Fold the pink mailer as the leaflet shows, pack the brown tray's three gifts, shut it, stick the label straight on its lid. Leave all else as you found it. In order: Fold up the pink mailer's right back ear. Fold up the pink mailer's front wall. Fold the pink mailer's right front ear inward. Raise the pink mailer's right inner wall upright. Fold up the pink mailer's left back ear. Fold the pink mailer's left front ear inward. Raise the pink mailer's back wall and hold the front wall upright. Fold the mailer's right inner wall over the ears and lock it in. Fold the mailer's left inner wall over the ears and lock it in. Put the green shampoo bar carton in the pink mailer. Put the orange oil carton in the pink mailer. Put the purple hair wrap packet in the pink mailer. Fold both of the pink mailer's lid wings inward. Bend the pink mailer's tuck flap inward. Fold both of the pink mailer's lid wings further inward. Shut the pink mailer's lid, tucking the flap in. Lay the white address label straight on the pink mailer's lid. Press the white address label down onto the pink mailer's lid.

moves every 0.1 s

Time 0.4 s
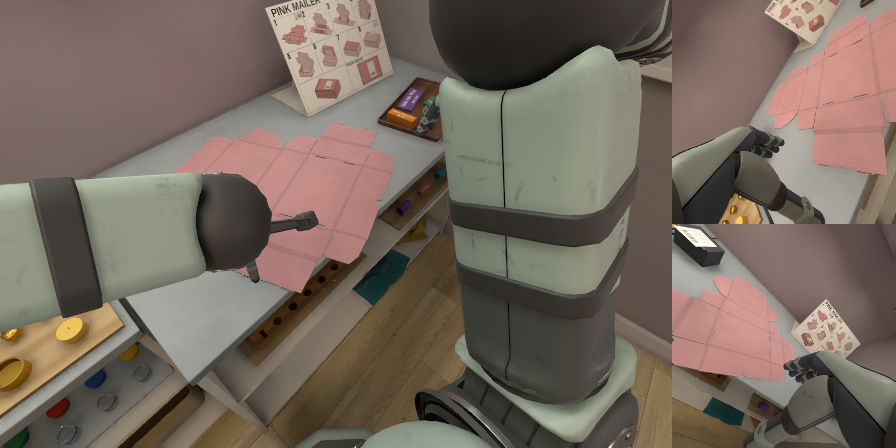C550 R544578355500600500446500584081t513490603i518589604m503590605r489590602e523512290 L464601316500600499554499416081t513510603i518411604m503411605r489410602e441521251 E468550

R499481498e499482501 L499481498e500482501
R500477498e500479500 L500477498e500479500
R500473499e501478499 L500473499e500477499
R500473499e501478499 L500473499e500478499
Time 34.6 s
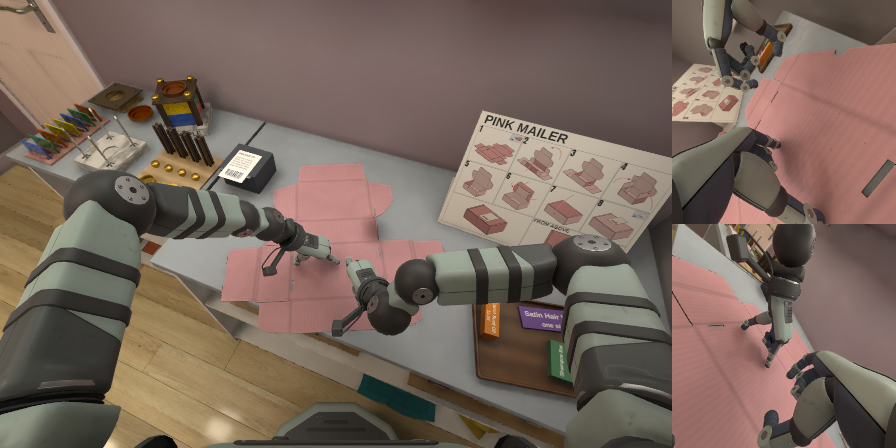C554 R510662324494598517473482595030t513510591i513569591m505537562r491534555e585596299 L488678343498599510400498497061t514510602i511410603m505464562r492466555e433576307 E500554

R500500534t500499500
R500510528 Li506499499
R500516521 Lt497495501
R500515516 Li507499500
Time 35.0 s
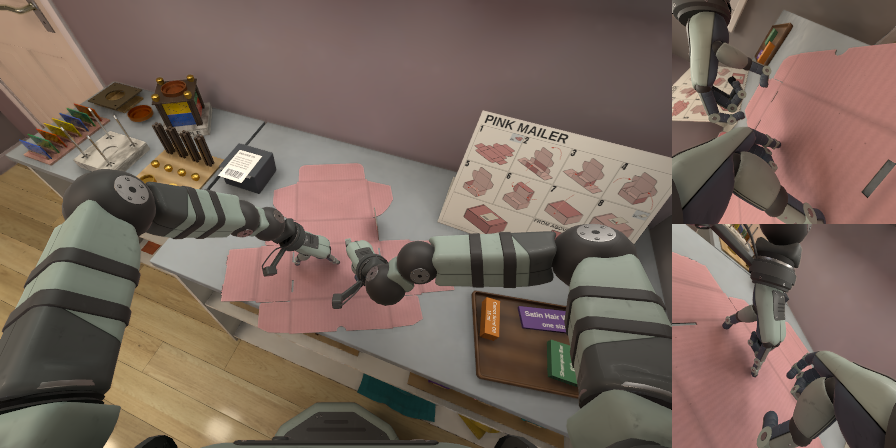C554 R510665336494598517473482595031t513509591i513569591m505537562r491534555e585593300 L488677343498599510400498497061t514510602i512410603m505464562r492466555e433576307 E500554

R500509512
R500504506
Lt496495501
hold
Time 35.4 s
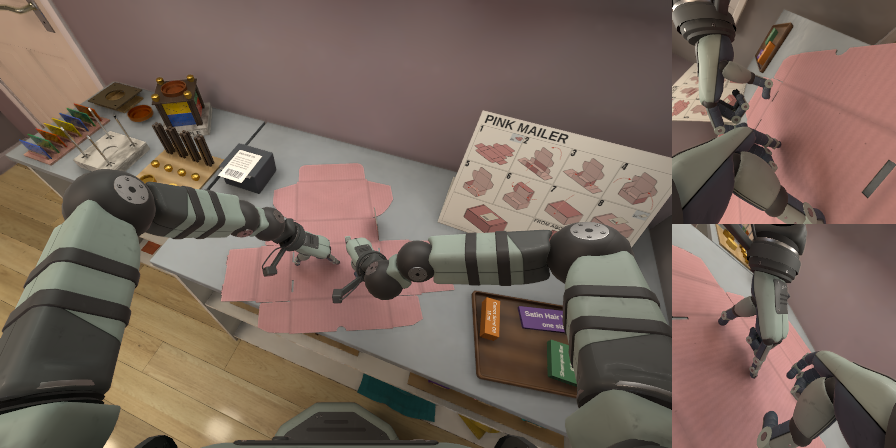C554 R510667339494598517473482595031t513509591i513569591m505537562r491534555e584593301 L488677343498599510400498497061t514510602i512410603m505464562r492466555e433576307 E500554

hold
Lt496494501
Li507499500
R499501500 Lt495494501
hold
hold
Li508499500
hold
hold
Lt494494500
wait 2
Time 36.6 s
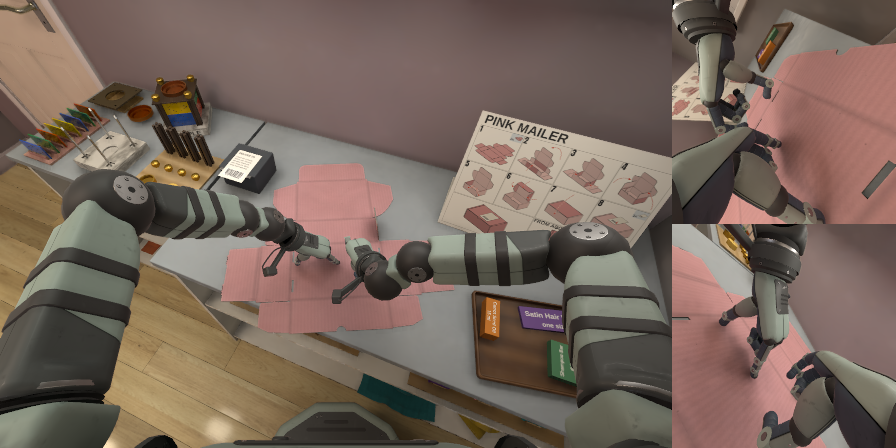C554 R509667339494598517473482595031t513509591i513569591m505537562r491534555e584593301 L488677343498599510400498496061t513510602i513409603m505464562r492466555e433576307 E500554

L497518495
Li507500500
Li507500500
Li507500500
Lt493494501i507500500
Li507500500
hold
hold
hold
hold
Lt493494500
Lt492494500
hold
Li506500500
Li506500500
Li506500500
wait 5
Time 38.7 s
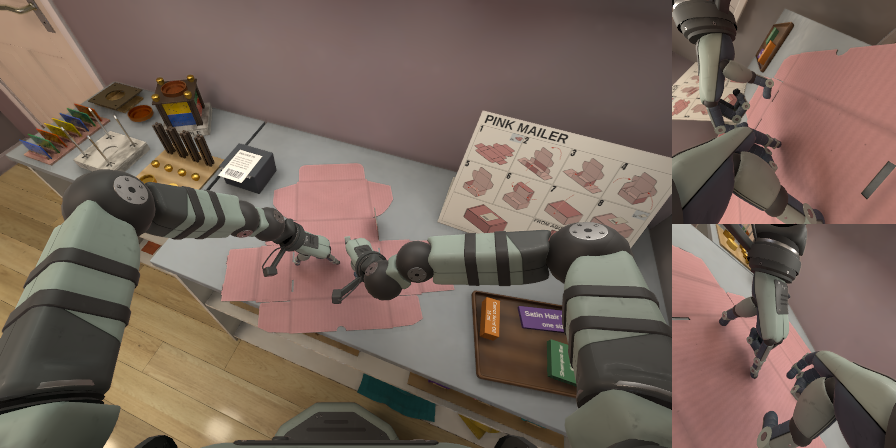C554 R509667339494598517473482595031t513509591i513569591m505537562r491534555e584593301 L488677343498599510400498496061t513510602i513410603m505464562r492466555e433576307 E500554

R501496495500499499500
R502490487500498499500
R503482477500498499500 Lt492494501
R503478469499498500500
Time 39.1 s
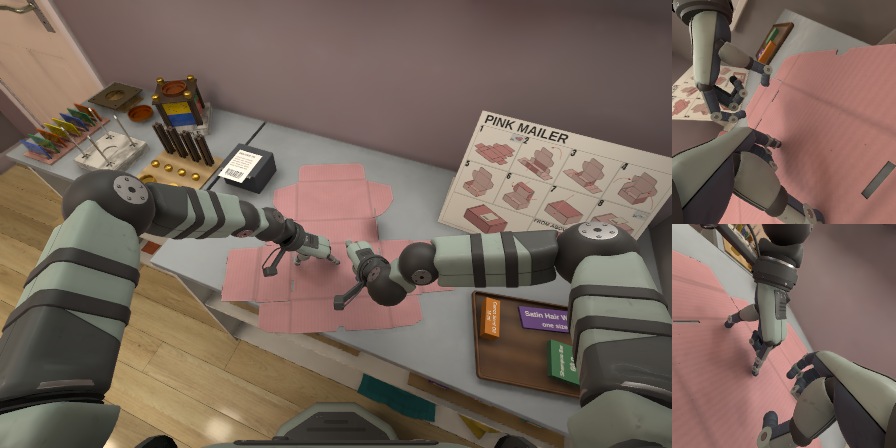C554 R510663333495598517471482594031t513509591i513569591m505537562r491534555e586592300 L488677343498599510400498496061t513510602i513410603m505464562r492466555e433576307 E500554

R503481464499498500500
R503486464 Li507500500
R502493471e485511504 Li507500500
R502500480500500500500e484506506 Li507500500
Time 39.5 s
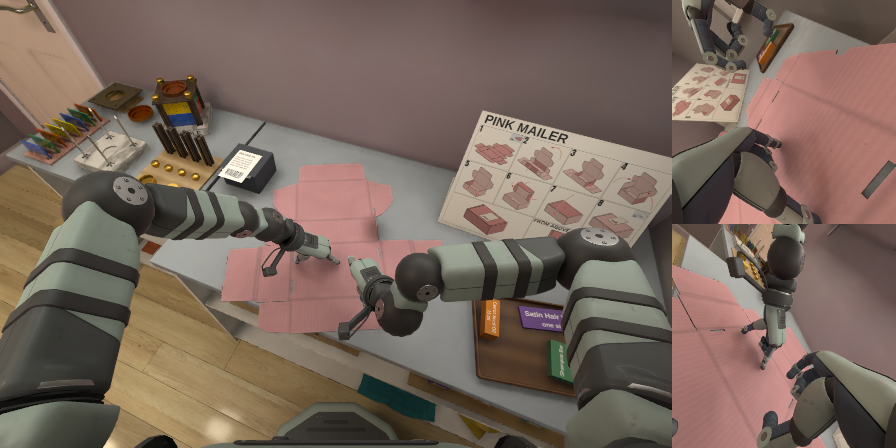C554 R512657319495598517469483594031t513509591i513569591m505537562r491534555e584595300 L488678343499599510400499496061t509511602i513410603m505464562r492466555e432577307 E500554

R502505484e483504506 Lt497494501i507500500
R497506484499499501500e475496510 Lt498494501i507500500
R494506482e452470524
R499507484e425445526 Lt499494501
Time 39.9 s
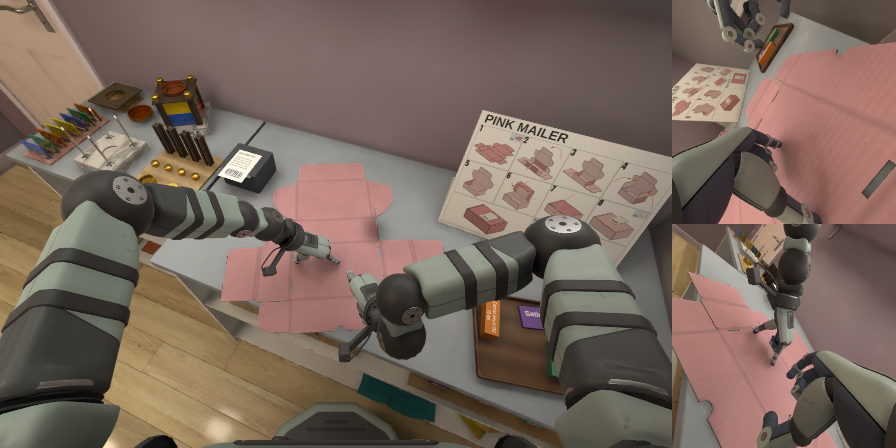C554 R511659310494599516468483593031t513509591i513569591m505537562r491534555e572590306 L488678343499599510400499496061t510510602i513410603m505464562r492466555e432577307 E500554

R503507487e407441516 Li506500500
R505507490e414457501 Lt499494501i506500500
R504503495e451478495 Li506500500
R503501499e485493498 Lt500495501
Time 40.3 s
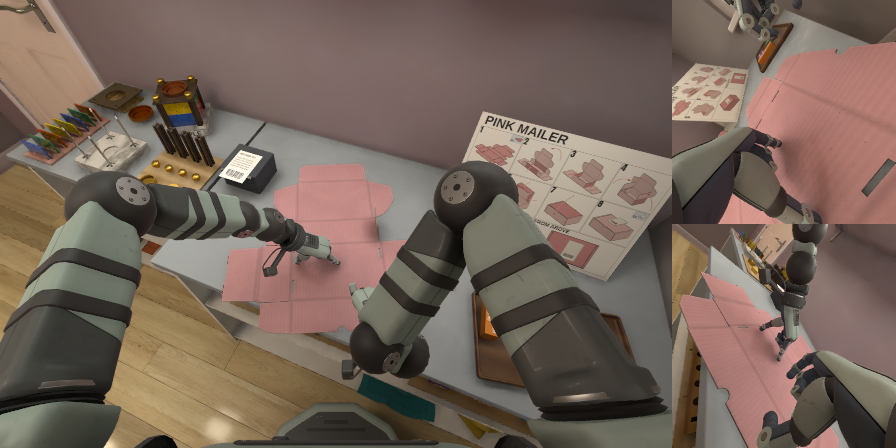C554 R514661307495598517469482593031t513509591i513569591m505537562r491534555e541572308 L489678343498599510400499497061t510510603i513409603m505464562r492466555e434576307 E500554

Re499499501 Li505500500
Lt501495501
R500503500 Lt501495501
R500509500e492501500 Lt502495501i505500500
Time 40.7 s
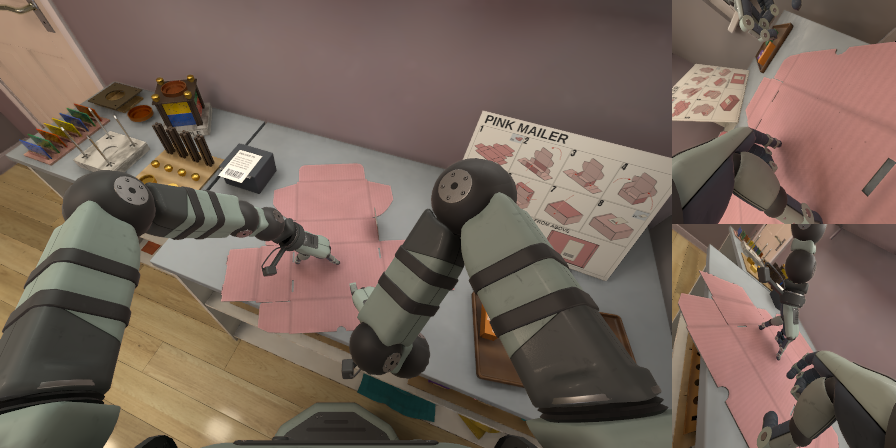C554 R513661307495598517469483594031t513509591i513569591m505537562r491534555e541572308 L488678343498599510400499497061t510510603i513410603m505464562r492466555e433576307 E500554

R501517500e490504498
R501524501e497510499
R502528501e505513501 Lt503495501
R502527501e500510500 Li504501500
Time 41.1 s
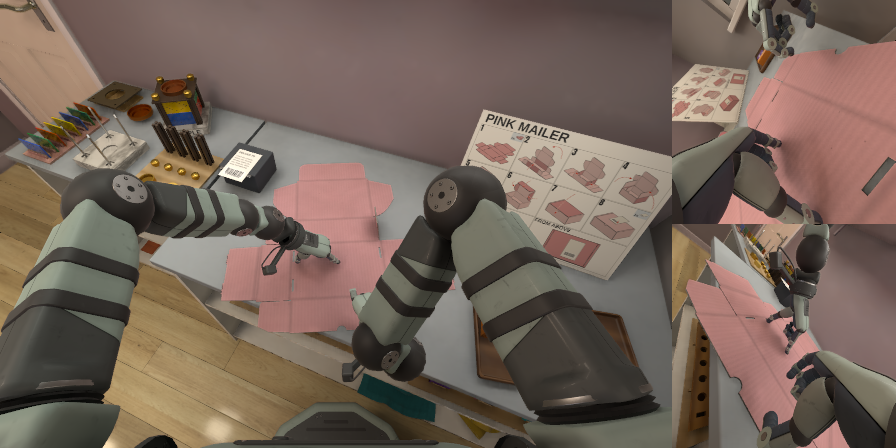C554 R514670307495599516469483594031t513509591i513569591m505537562r491534555e539575308 L488677343498599510400498497061t511510603i513409603m505464562r492466555e433576307 E500554

R501522501500500500500e492506498 Li504501500
R500515500e492504498 Lt503495501i504501500
R500508501e497501499 Lt504495501i504501500
Re500500500 Li504501500
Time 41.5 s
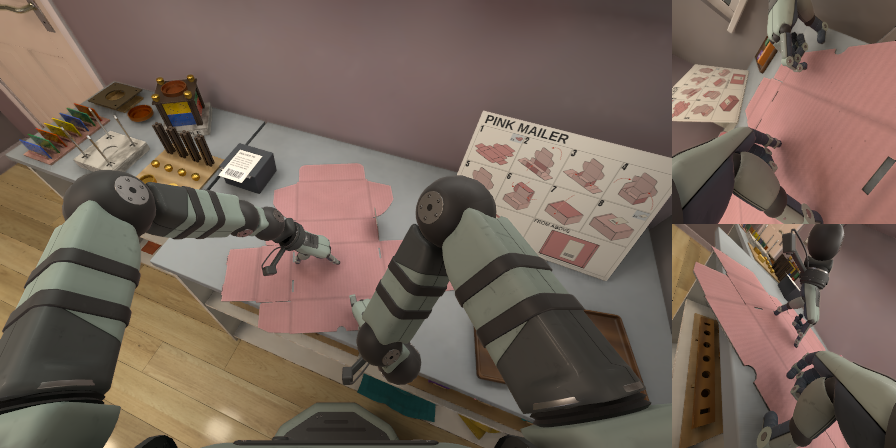C554 R514677307495598517469483594031t513509591i513569591m505537562r491534555e537578307 L488677343498599511400498497061t511510602i513409603m505464562r492466555e433576307 E500554

hold
Lt504495501
Li503501500
Lt505495501i503501500
Li503501500
R501500499 Li503502500
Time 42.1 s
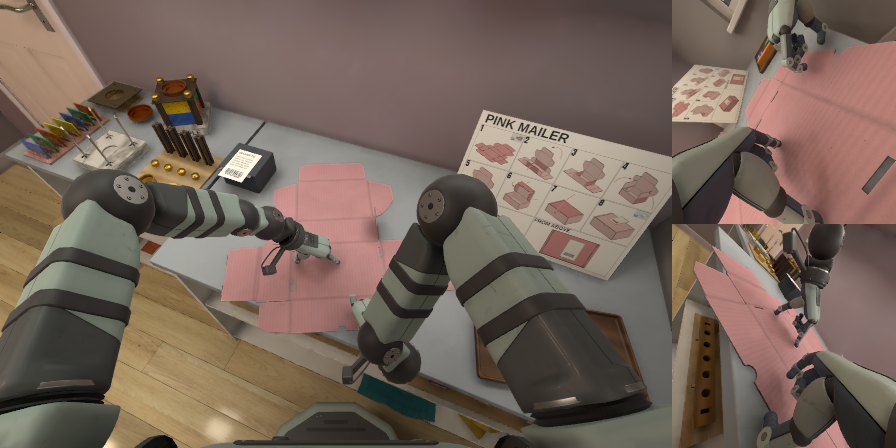C554 R514677307495598516469483594031t513509591i513569591m505537562r491534555e537578307 L488677343498599511400498498061t511510602i513409603m505464562r492466555e433576307 E500554

Lt506495501i503502500
Li503502500
Li503502500
Li503502500
Lt506496501
Lt507496501
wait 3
R501501501
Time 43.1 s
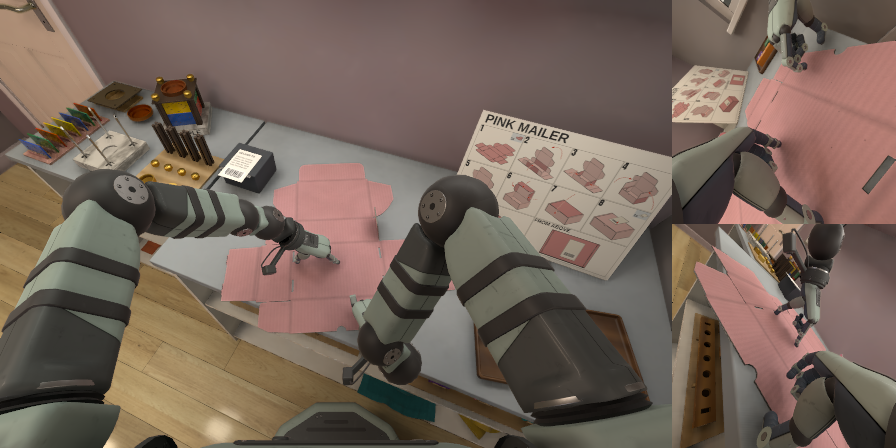C554 R514677307495599516469483594031t513509591i513569591m505537562r491534555e538578307 L488677343498599511400499498061t512511602i513410603m505464562r492466555e433576307 E500554

Lt508495501
R500501500
R500502500
R500502502
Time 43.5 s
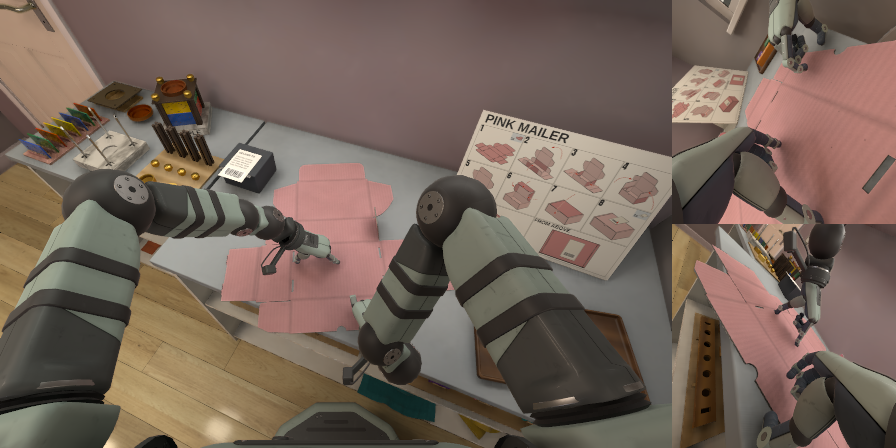C554 R514677307495599516469483594031t513509591i513569591m505537562r491534555e537578307 L488677343498599511400499498061t512511602i513410603m505464562r492466555e433576307 E500554

R500501504 Li503502500
R500501505
R500502506
R500502506 Lt509496501
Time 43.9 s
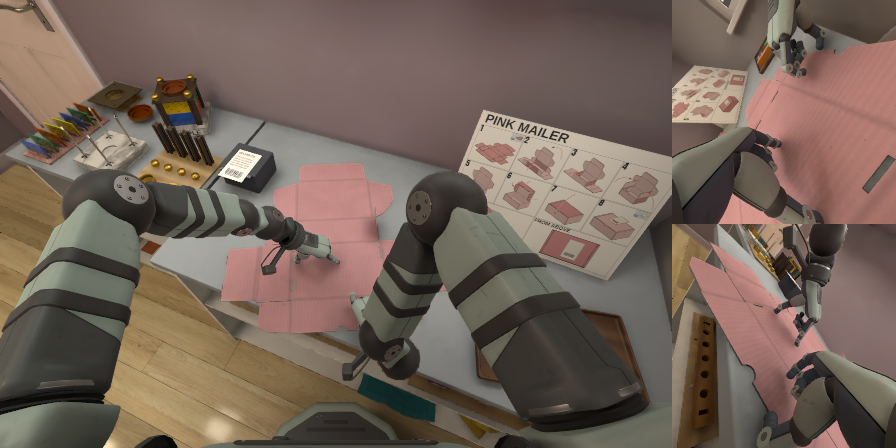C554 R514678309495598516469483594031t513509591i513569591m505537562r491534555e533575306 L488677343498599511400499498061t512511602i513410603m505464562r492466555e433576307 E500554

R500501505
R501501504
hold
hold
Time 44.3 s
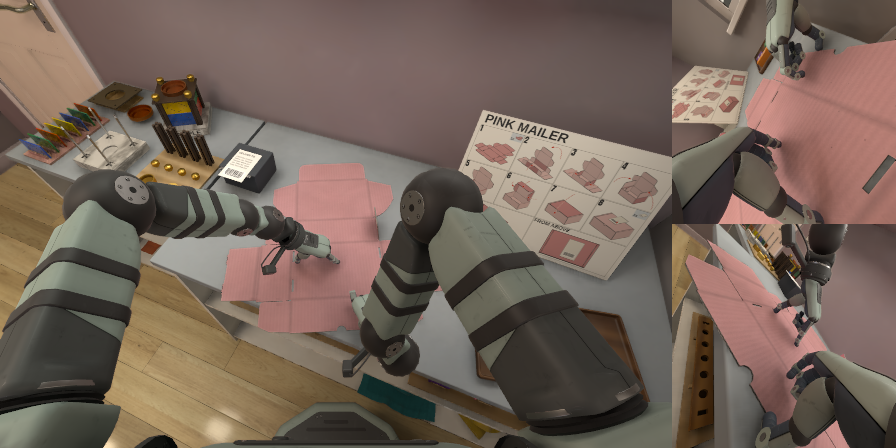C554 R514678310495599516469483594032t514508591i513569591m505537562r491534555e531573306 L488677344498599511400499499061t512511602i513410603m505464562r492466555e433576307 E500554

R500502503t499502500
L497519493
hold
Lt510495501
Rt498502499
R500502503501500500500t498503499
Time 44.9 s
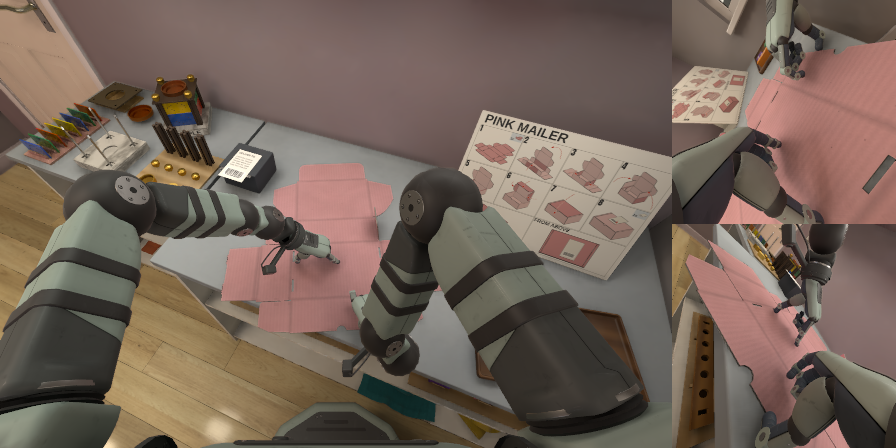C554 R514678310495599516469483594032t514508591i513569591m505537562r491534555e531573306 L488677344498599511400499499061t512511602i513410603m505464562r492466555e433576307 E500554

hold
R500501504t498503499
R500501507
R500501508
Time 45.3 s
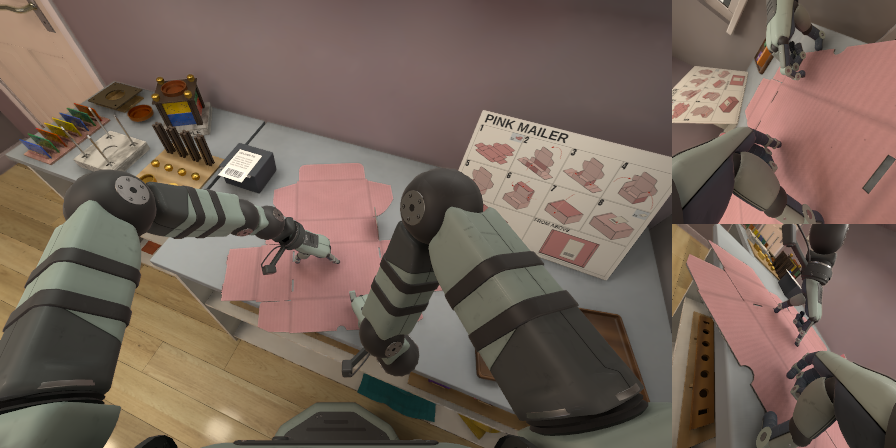C554 R514678310495599516469484594032t513508591i513569591m505537562r491534555e531573306 L488677344498599511400499499061t512511602i513410603m505464562r492466555e433576307 E500554

R500501508t498503499
R500501508 Lt511496501i503502500
Rt497504499
Rt497505499
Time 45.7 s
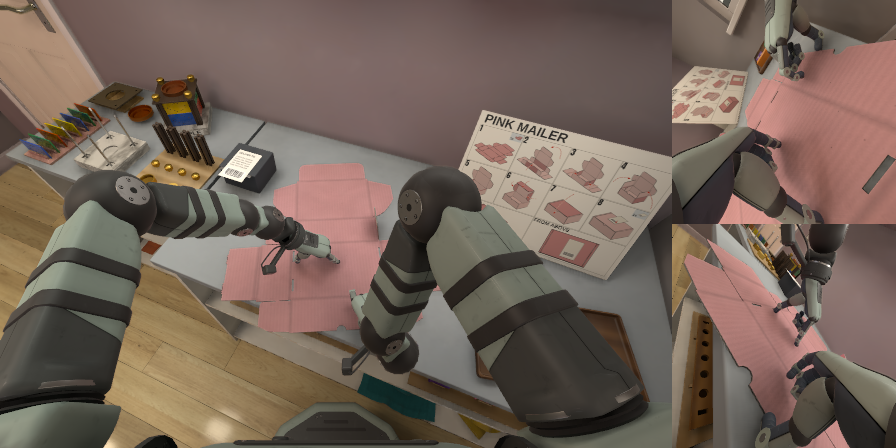C554 R514678311495599515469484594033t514507591i513569591m505537562r491534555e530572306 L488677344499599511400499499061t512511602i512410603m505464562r492466555e433576308 E500554

Li503502500
Rt497506498
Rt496506498
Rt496507498 Lt512495501i503501500
Li503501500
R500501502500500500500
R500500506501500500500t496507497
R500498511503499500500e502498502
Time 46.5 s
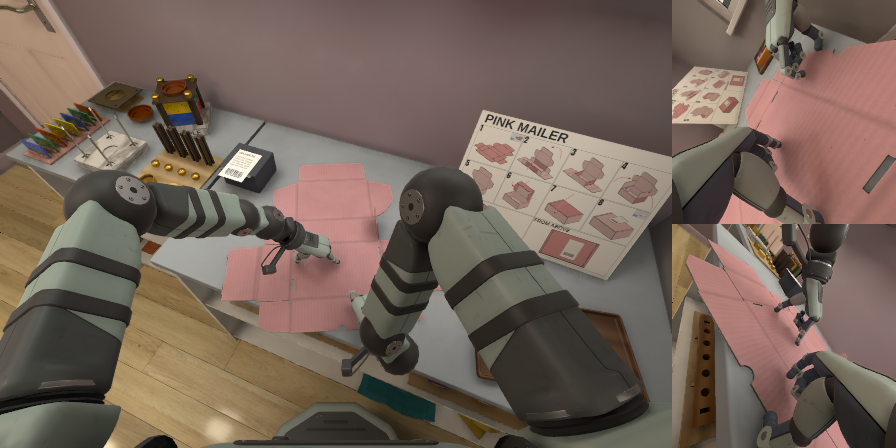C554 R514678310495599514470485594031t513509591i513569591m505537562r491534555e531573306 L488677344499599511400499499061t512511602i512410603m505464562r492466555e433576307 E500554

R500493513e506492501 Li504501500
R498487511e509487502 Li505501500
R497481514502500501500e510481502 Li506501500
R497477518e515474501
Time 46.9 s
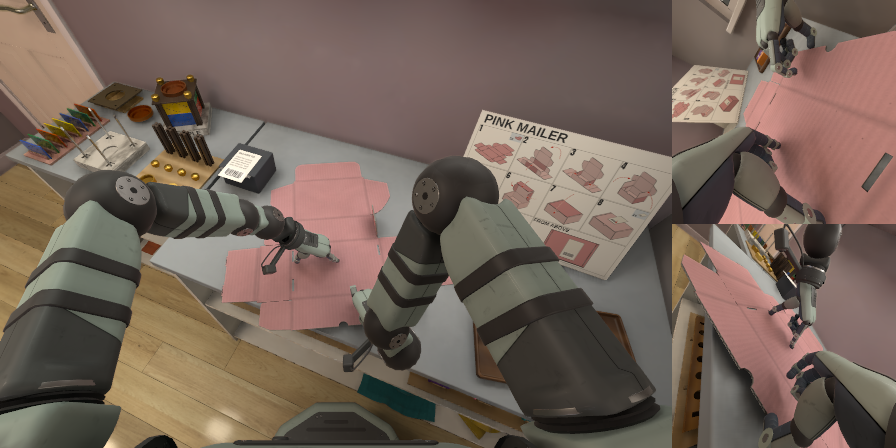C554 R514674313495599516469483593032t511508592i513569591m505537562r491534555e534568307 L488677344498599511400498498061t513511602i510410603m505464562r492466555e433576307 E500554

R496474525e520468500 Li507500500
R496473532t500507496e517465497 L497519491i508500500
R497479532t501502498e511469495 L497520490i509500500
R498484531t503496501 Lt509495501i509500500
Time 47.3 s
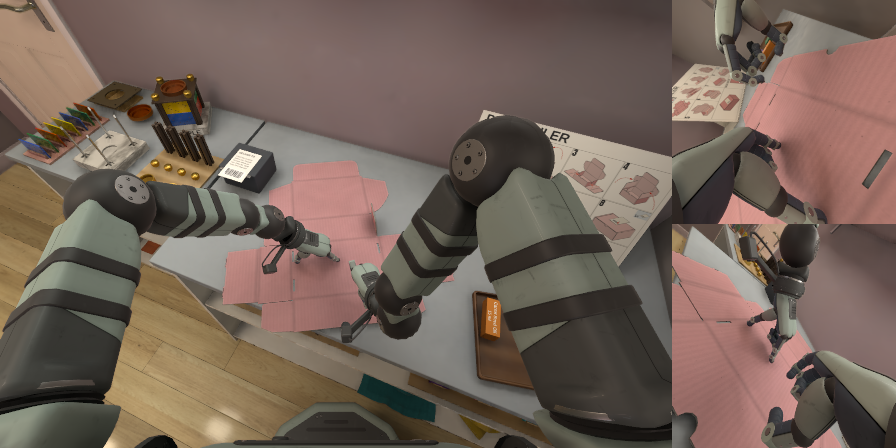C555 R513663323495598518469482593025t510515589i513569591m505537562r491534555e541555305 L488677344498599511400498498062t515511602i511410603m505464562r492466555e433576306 E500554

R499491533t502494502 Lt507495501
R499499533 L497519489
R499509529 Lt507495501i509500500
R500517521 Lt506495501i509500500
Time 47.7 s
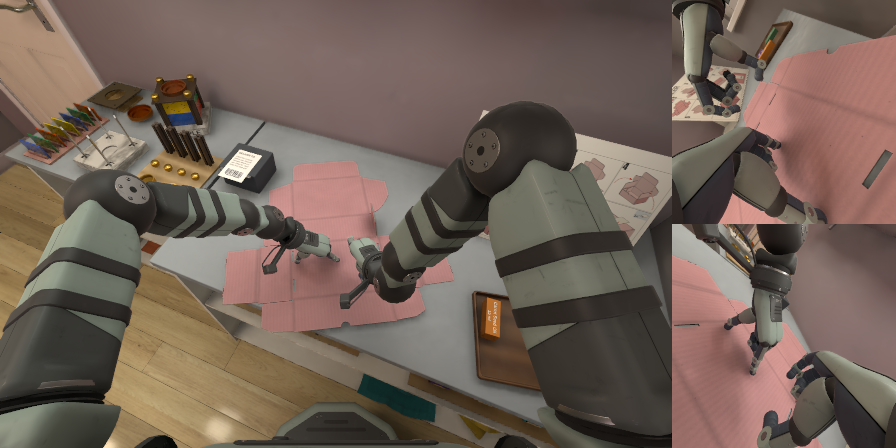C554 R512662336494598518469481593031t512509591i513569591m505537562r491534555e543553305 L488677344498599511400498497062t515511602i511410603m505464562r492466555e433576306 E500554

R500516515
R500510511 Lt505495501i509500500
R500505506 Li510500500
Lt504495501i510500500
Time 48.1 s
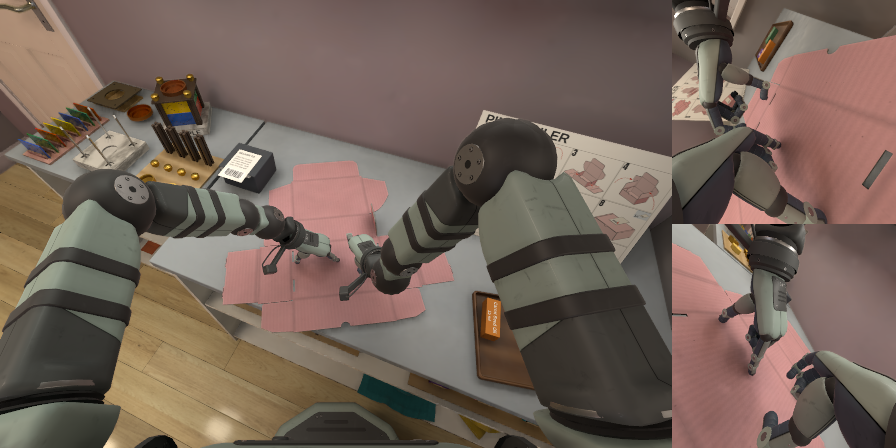C555 R512667341494598518468481593031t512509591i513569591m505537562r491534555e543558306 L488677344498599511400498497062t515511602i512410603m505464562r492466555e433576306 E500554

Li510500500
R500500500 Li510500500
Lt503495501
Li511500500
Lt503495501i511500500
Lt502495501i511500500
Li511500500
Li511500500
Li511500500
Lt501495501
Li512500500
Li512500500
L497519489t501495501i512500500
Lt500495501
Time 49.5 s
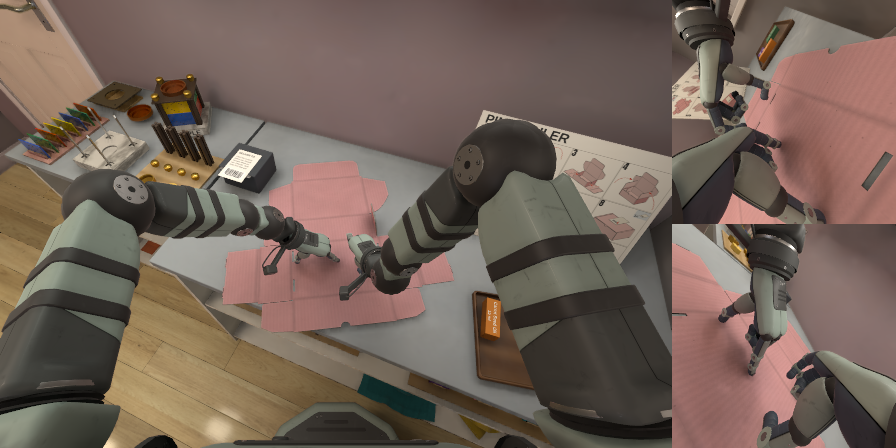C554 R512667341494598518468481593031t512509591i513569591m505537562r491534555e542558306 L488677344498599511400498496062t514511602i513410603m505464562r492466555e433576306 E500554

hold
Li512500500
hold
Lt499495501
hold
Lt499495500
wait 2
Lt499495501
hold
Li512501500
Lt499494501i512501500
Li512501500
Li511501500
Lt498494501i511502500
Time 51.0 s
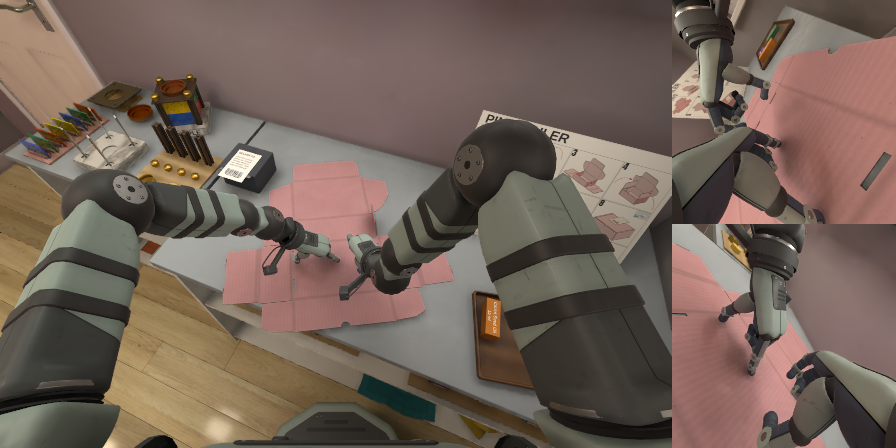C554 R512667341494598518468481593031t512509591i513569591m505537562r491534555e543558306 L488677344498599511400498495062t513510602i513409603m505464562r492466555e433576306 E500554

R501497497
R501493491499498500500
R502485481499497500500
R504477471499496500500
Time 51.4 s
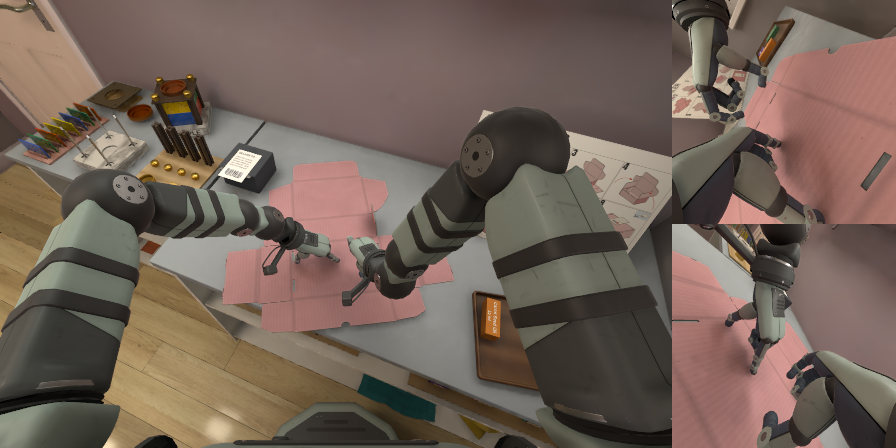C555 R513662335494598517466482592031t512509591i513569591m505537562r491534555e543554305 L488677344498599511400498495062t513511602i513409603m505464562r492466555e433576306 E500554

R505477463 Li511502501
R505482459500499500500
R504492458500499500500
R504504460 Li511503501
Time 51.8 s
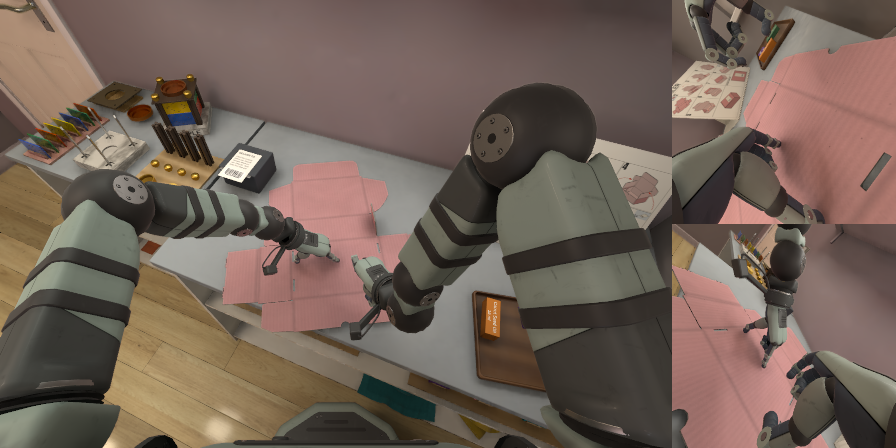C554 R515657318494598517464482591031t512509591i513569591m505537562r491534555e542547303 L488677344498599511400498495061t513510602i513409603m505464562r492466555e433576306 E500554

R504511467
R502511476
R501507486e495517504
hold
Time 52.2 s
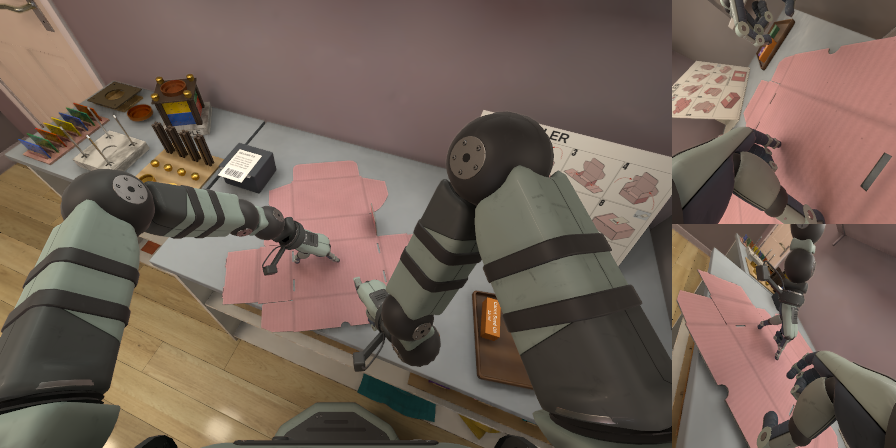C554 R516660309494598516464483592031t512509591i513569591m505537562r491534555e540555305 L488677344498599511400498495062t513511602i513409603m505464562r492466555e433576306 E500554

R500501499
hold
hold
Li512503501
hold
hold
hold
Li512504501
Lt498493501
hold
hold
hold
hold
Li511504501
Li511504501
Li511504501
hold
hold
hold
Li511504501
Lt497493501i511504501
Li511504501
Li511504501
Li511504501
Li511505501
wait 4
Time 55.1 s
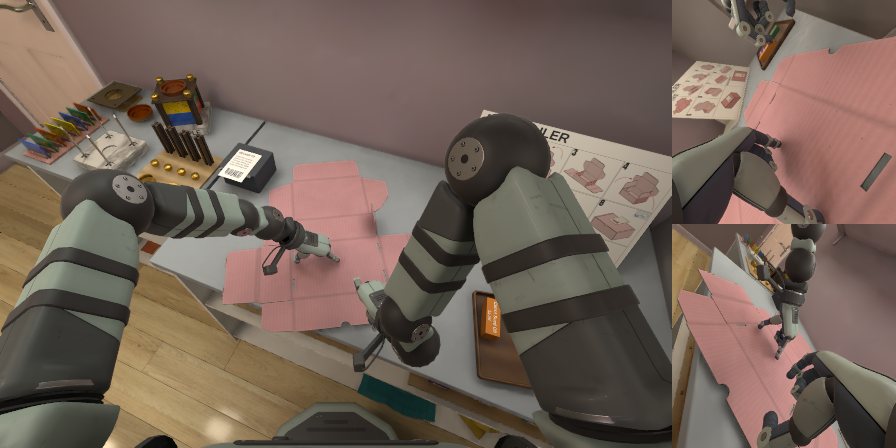C554 R516660309494598516464483592031t512509591i513569591m505537562r491534555e539555305 L488677344498599511400498495061t513511602i513410603m505464562r492466555e433576306 E500554

R501507500
R501514500e496511502
R501522500e498519504
R502528501e494522503
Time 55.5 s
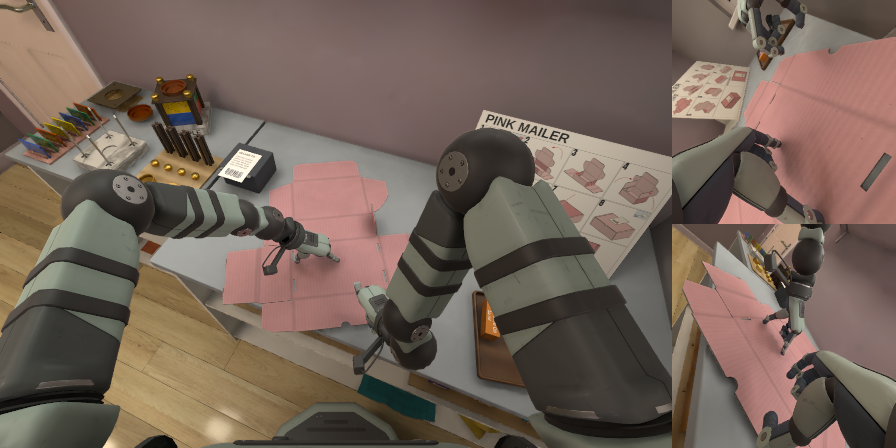C554 R516667309494598516464483592031t512509591i513569591m505537562r491534555e539560306 L488677344498599511400498495061t513511602i513410603m505464562r492466555e433576306 E500554

R502528501e492523502
R500523501e493520501
R500517501e499514501 Lt497492502
R501510501e502508501
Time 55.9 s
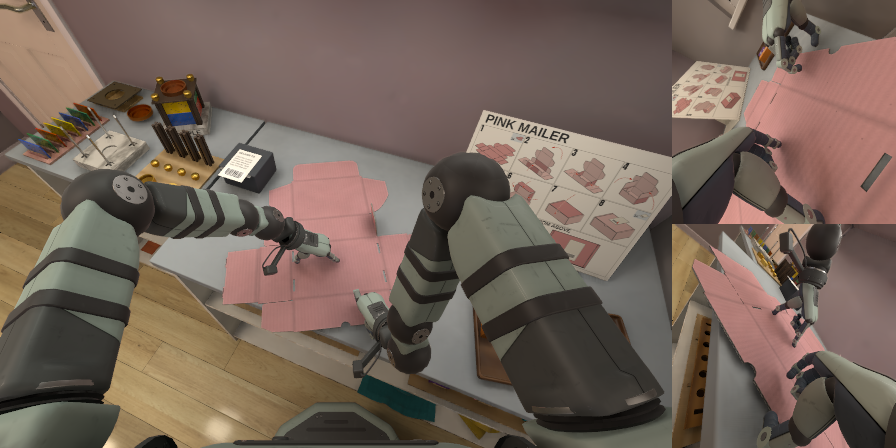C554 R517676310494598516464482591031t512509591i513569591m505537562r491534555e537569307 L488677344498599511400498495061t513510602i513410603m505464562r492466555e433576306 E500554

R501505500e501503500
Re499502500 Lt497493500
Lt497494500
Lt497495500
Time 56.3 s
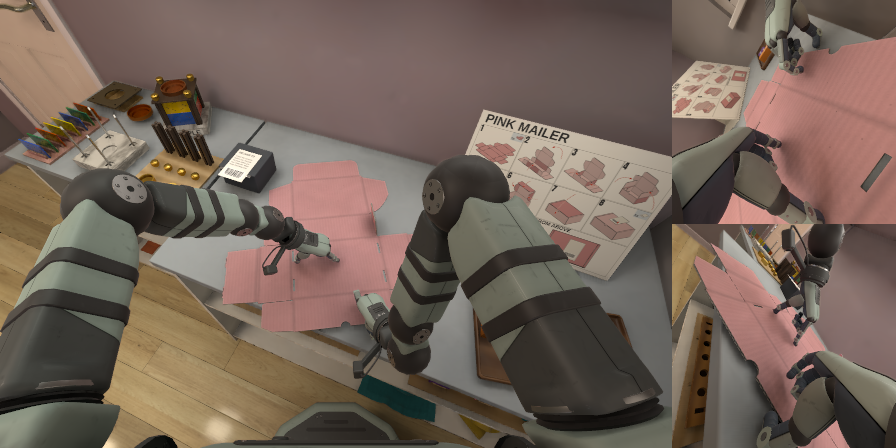C554 R517677310494598516464482591031t512509591i513569591m505537562r491534555e537570307 L488677344498599511400498495061t513511602i513410603m505464562r492466555e433576306 E500554

Lt495494500
Lt496494501
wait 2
Li511504501
Li511504501
R500501500 Li511504501
hold
R500502501 Li511503501
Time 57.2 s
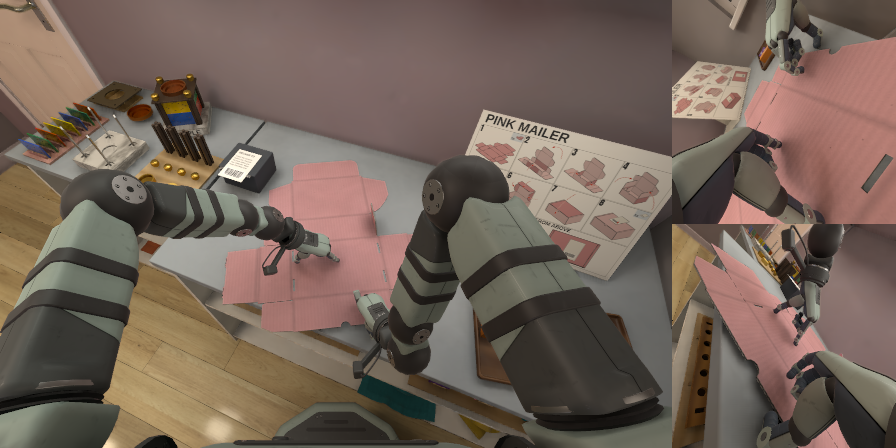C554 R517677310494598516464482591031t512509591i513569591m505537562r491534555e537570307 L488677344498599511400499495062t513511602i513411604m505464562r492466555e432576306 E500554

R500502502 Li511503501
R500502504 Lt496493501i511503501
R500501505 Li511503501
R499501505 Li511503501
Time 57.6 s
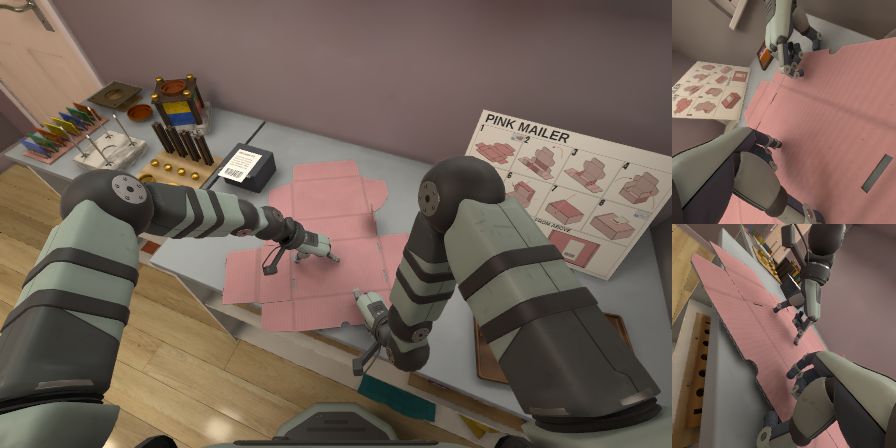C554 R516678311493598516464483591031t512509591i513569591m505537562r491534555e536570307 L488677344498599511400499495061t513511602i513410603m505464562r492466555e432576306 E500554

R499501505 Li511503501
R500501506 Li511503501
R500501506 Li511502501
R499501506
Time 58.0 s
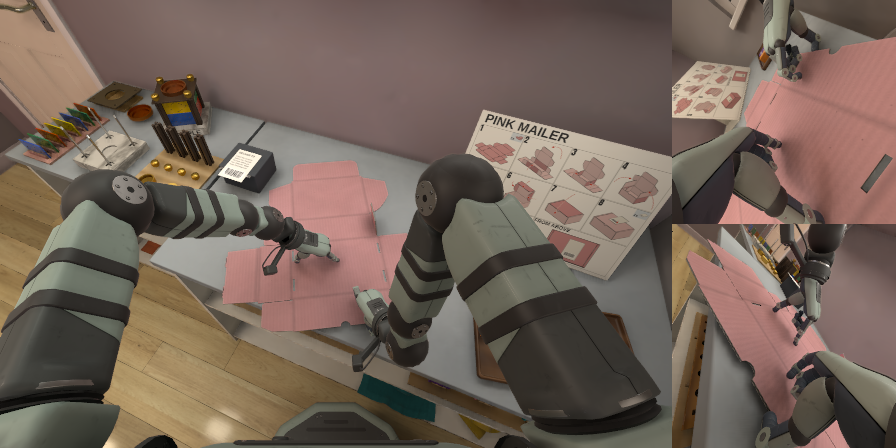C554 R516678313494599516464483592032t513508591i513569591m505537562r491534555e535569307 L488677344498599511400499495061t512511602i513410603m505464562r492466555e432576307 E500554

R499502506
hold
Rt499503499
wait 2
Rt498503499 Lt497493501
Rt498504499 Li512502501
hold
R499501506
